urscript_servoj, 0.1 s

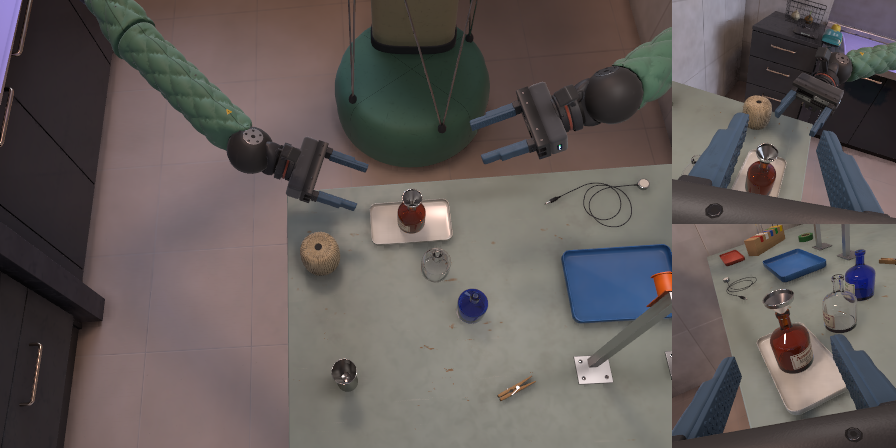R joints 66 51 -81 100 -35 30 -77, 807 -92 912, 19 95 -26, 98 -19 -1, 73. L joints 61 55 -60 109 122 -36 -47, 793 127 1065, 26 -93 -26, -96 -27 -1, 56. Torso joints 641. Camera 1368 10 1998, -40 -11 -91, -8 99 -9
servoj([1.1466, 0.8896, -1.4078, 1.7513, -0.6188, 0.5277, -1.3460]) # right
rq_move(86) # right
servoj([1.0650, 0.9552, -1.0453, 1.9002, 2.1235, -0.6226, -0.8257]) # left
rq_move(125) # left
set_torso([0.641])

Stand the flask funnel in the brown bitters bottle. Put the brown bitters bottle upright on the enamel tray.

servoj([1.1484, 0.8920, -1.4055, 1.7511, -0.6155, 0.5344, -1.3458]) # right
servoj([1.0655, 0.9542, -1.0457, 1.8994, 2.1231, -0.6230, -0.8253]) # left
